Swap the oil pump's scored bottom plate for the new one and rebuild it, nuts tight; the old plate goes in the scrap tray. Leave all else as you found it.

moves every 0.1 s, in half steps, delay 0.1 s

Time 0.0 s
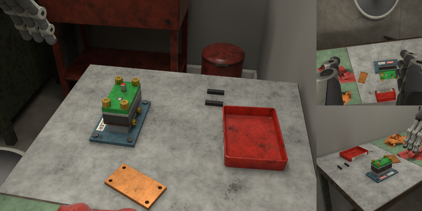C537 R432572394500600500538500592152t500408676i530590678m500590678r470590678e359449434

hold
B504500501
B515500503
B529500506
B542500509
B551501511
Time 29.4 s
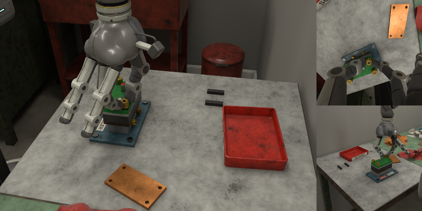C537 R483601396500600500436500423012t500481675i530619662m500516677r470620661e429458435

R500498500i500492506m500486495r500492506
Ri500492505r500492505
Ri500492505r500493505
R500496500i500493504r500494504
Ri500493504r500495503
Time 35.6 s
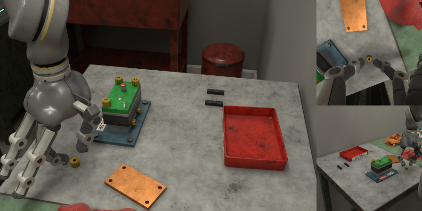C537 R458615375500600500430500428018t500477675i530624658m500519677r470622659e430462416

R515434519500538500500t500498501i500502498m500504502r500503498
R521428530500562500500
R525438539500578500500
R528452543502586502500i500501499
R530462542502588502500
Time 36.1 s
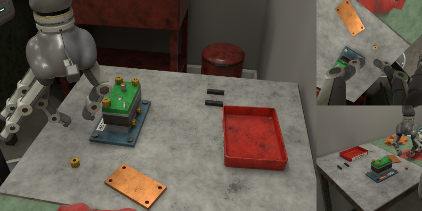C537 R462597383500600500404500474022t500477676i530625657m500522678r470625657e421454431

R530470542500590500500
R531480546500592500500
R531490546500594500500
R528504541500584500500
R522520532500564500500e534528550
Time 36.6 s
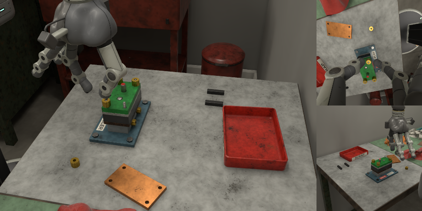C537 R471591395500600500419501558022t500476676i530625657m500522678r470624657e422454447

R513530520500542500500e541536546
R506536507e540536534
R500534502502502500500e533528517
R498524498
R498514498
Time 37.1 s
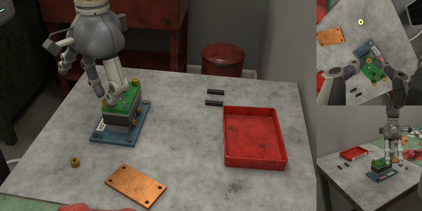C537 R473600399500600500436500577022t500476676i530625657m500522678r470624657e433463458

R500506500
hold
hold
Rt500503500m500496500
Rt500505500m500494500
hold
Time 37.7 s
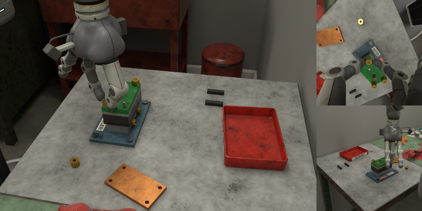C537 R473601399500600500436500577020t500477676i530625657m500520678r470624657e433464458

R500500500498492500500t500501500m500497499
R500500500498452500500t500505498i500496503m500492496r500498502
R500500500500408500500t500509496i500493506m500485493r500494505
R500498498502388500500t500511495i500492506m500484493r500490508
R500498498500386500500t500510496i500492506
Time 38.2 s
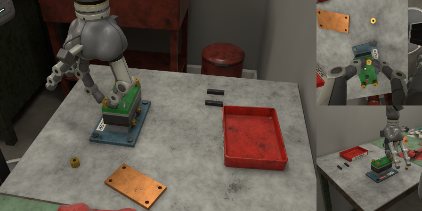C537 R473601399500600500408500538012t500481675i530620661m500516677r470620661e431461453

R500498500500386500500i500492506r500492506
R500498500500388500500i500492505r500492505
R502498498500388500500i500492505r500492505
R502498500500386500500i500492505r500492505
R502498500500386500500i500492505r500492505
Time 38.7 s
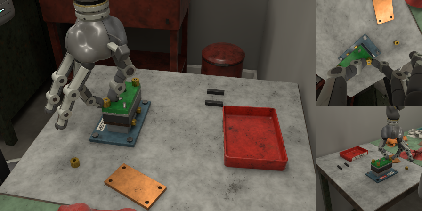C537 R473601399500600500425500434011t500481675i530607669m500516677r470608670e426456440

R502498500500388500500i500492505r500492504
R502498500500388500500i500492504
R502498500500386500500r500496502
R502498500500386500500r500496502
R500498502500388500500i500498501
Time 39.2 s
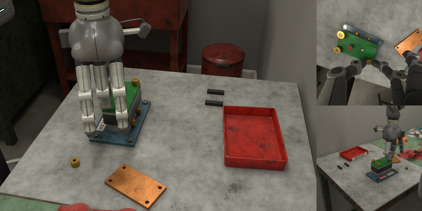C537 R473601398500600499536499407011t500481675i530596676m500516677r470597675e421454429

R500500502500388502500
R500500502500386502500
R500498502500386500500
R500498502502386500500
R500500502500388502500
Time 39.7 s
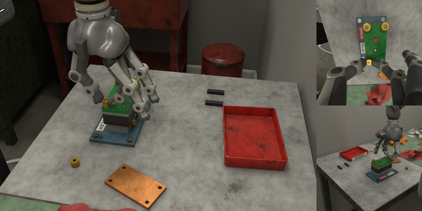C537 R474601399500600499598499479011t500481675i530595676m500516677r470595676e418453422

R500500502500396500500t500507498m500489496
R500498502500436500500t500502499m500496499
R500496500500486500500t500499500m500501500
R500496500500546500500t500498500m500502500
R498494500500594500500t500498500m500503500
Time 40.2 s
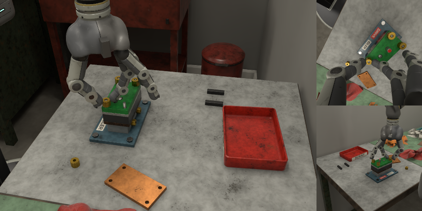C537 R474601399500600500597500525015t500479675i530595676m500517677r470595676e416453418

R500496500500610500500
R500500500500610500500i500504498m500502500r500504498
R498500498502612500500t500499500i500516491m500502500r500516491
R498500500500614500500t500498500i500522487m500502500r500520488
R500500500500614500500i500519488r500516490
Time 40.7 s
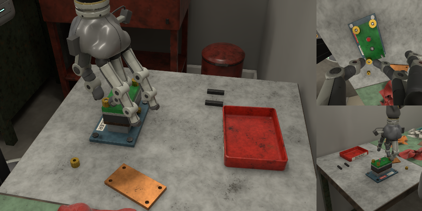C537 R473600399500600500575500434019t500478675i530605671m500520677r470605671e418453424

R500500500500612500500i500514490m500502501r500514490
R500500500500612500500i500508493r500510492
R500500500500614500500i500505495r500507494
R500500500500614500500i500503497
R498500500498612500500r500504496
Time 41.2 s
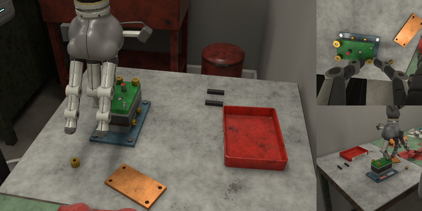C537 R474600399500600500474500403023t500476675i530623658m500522678r470622660e422454432

R498504500498612500500
R500506500500614500500
R500506500500612500500r500504496
R500502500500612500500t500502501m500496500r500503497
R500500502500614500500t500504501m500494500
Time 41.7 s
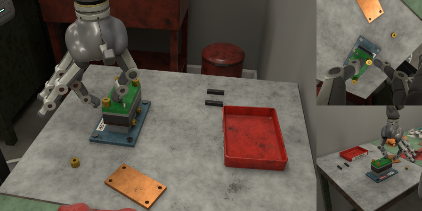C537 R473601399500600500402500479023t500476675i530624657m500522678r470622660e427457442

R500500500498608500500
R500500500498568500500t500502499m500497499
R500500500500518500500t500505498i500498502m500492497r500502498
R500500498500458500500t500509496i500493506m500486494r500498501
R500500498500408500500t500511496i500493506m500483493r500495504
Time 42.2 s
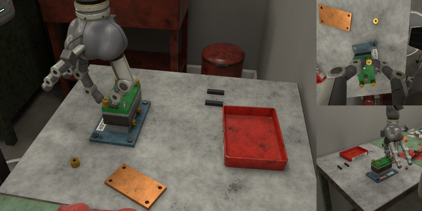C537 R473601399500600500407500537013t500480676i530623658m500516678r470620661e430460451

R500500500500388500500i500492506r500493505
R500498500500386500500i500492506r500495504
R502498500500386500500i500492506r500497502
R502500500500386500500i500492505
R502498500500386500500i500492505r500500499
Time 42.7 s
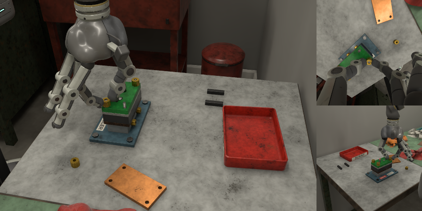C537 R473601399500600500423499436011t500481675i530611668m500516677r470608671e426456440

R502498500500386500500i500492505r500501499
R502500500502386500500i500492505m500483493
R502498500502388500500i500492504
R502500500500388500500
R502500502500386500500
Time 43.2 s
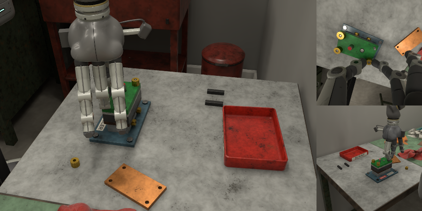C537 R473601398500600500523500403011t500481675i530599675m500515677r470603673e422454430

R500498502500386500500i500497501
R500500502500386500500
R500500502500386500500
R500500502500388500500
R500500502500388502500
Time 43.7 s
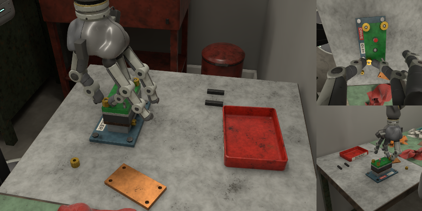C537 R474601399500600500597499477011t500481675i530595676m500515677r470603673e418453422

R500500502500392502500
R500500502500430500500
hold
R500500502500498500500
hold
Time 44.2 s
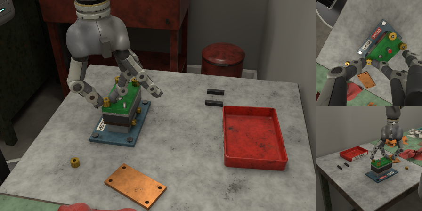C537 R474601399500600500591500540011t500481675i530595676m500515677r470603673e416453417

Rt500508497m500487495
Rt500503499m500495498r500502499
R500498500500506500500t500499500m500501500r500501500
R498496500500546500500t500498500m500502500
R498494500500590500500t500497500m500503500
R500494500500608500500t500497500r500499501
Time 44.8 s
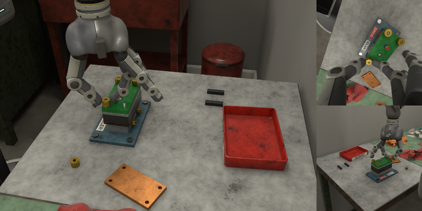C537 R474600399500600500599500517016t500479676i530595676m500518678r470603673e416453418

R500498500500610500500t500498500i500504498m500503500r500502499
R500500500500610500500i500514493r500510493
R500500500500612500500i500520489r500515490
R500500500500614498500i500519488m500501500r500510493
R498500498500614498500t500499500i500514489m500501500
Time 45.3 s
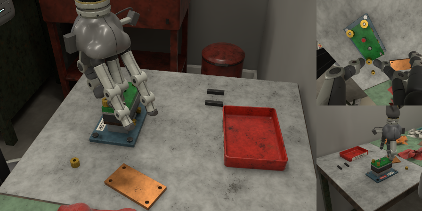C537 R474600399500600500561500421021t500477676i530611668m500521678r470612668e419453426

R498500500500614500500i500510492r500509492
R500500500500614500500r500509492
R500500500500612500500i500504497
R500500500500612500500
R500504500500614500500
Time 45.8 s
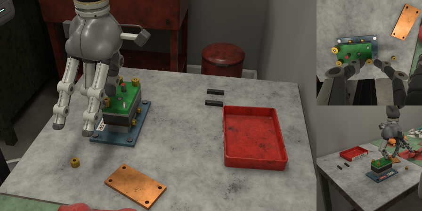C537 R473600399500600500456500410023t500476676i530625657m500522678r470624658e422454434

R500508502500612500500
R500506500500612500500
R500502500498612500500t500502500m500498500
R498500500498614500500t500504500m500495500
R500500502500610500500t500504500
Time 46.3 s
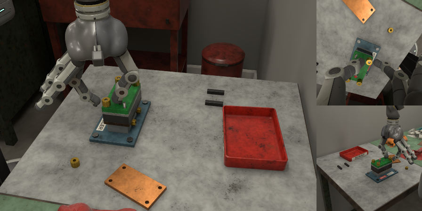C537 R473601399500600500400500499021t500476676i530625657m500521678r470624657e427457444

R500500500500572500500t500504500m500496500
Rm500496499r500499501
R500500498500464500500t500506498i500497503m500490496r500495505
R500500500500412500500t500509496i500493506m500484493r500493506
R500500498500390500500t500510496i500491508m500484493r500492506
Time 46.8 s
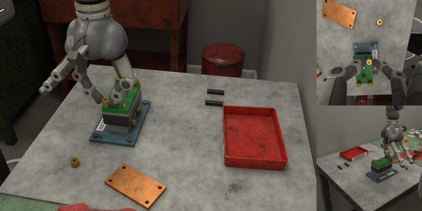C537 R473601399500600500402500521012t500481675i530623658m500516678r470622659e429459449

R500500500500386500500t500510496i500492506m500484494r500492506
R500498500500386500500i500492506r500492506
R500498498500386500500i500494505r500492505
R502500500500386500500r500492505
R502500500500386500500i500499500r500492505
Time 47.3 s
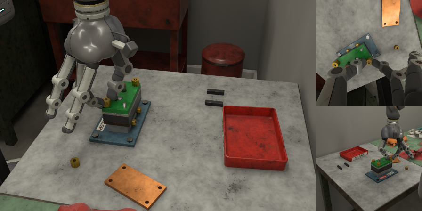C537 R473601399500600499437500422011t500481675i530609670m500516677r470609669e424455438

R502500500500386500500i500498501r500492505
R502500500500388500500i500495503r500492504
R502500500500388500500i500494503
R502500500502386502500
R502500502500386502500i500496502r500496501
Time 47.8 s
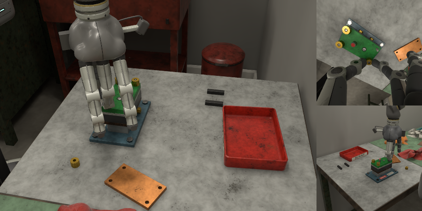C537 R473601399500600499542499409011t500481675i530603673m500516677r470598675e421454429

R502500502500388500500i500495502
R500500502500388500500
R500500502500386500500i500496502
R500500502500386500500i500497501
R500500502500390502500t500509497m500487495
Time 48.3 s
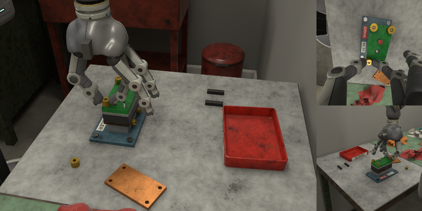C537 R474601399500600499600500497011t500481675i530597675m500515677r470594676e417453421

R500500502500426502500t500504499i500500499m500494498
R500498502502476500500t500499500i500502499m500501500
R500496502502536500500t500498500m500502500
R500494500500588500500t500497500m500503500
R500496500500608500500
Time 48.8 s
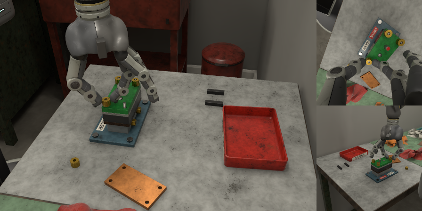C537 R474600399500600500598500519015t500479676i530597675m500517678r470594676e416453417

R498498500500610500500i500504499m500503500r500504498
R498500498500612500500i500510495r500511495
R500500500500612500500t500499500i500517490m500502500r500519490
R500500500500612500500i500516489m500502500r500516490
R500500500500614500500i500515489r500515490
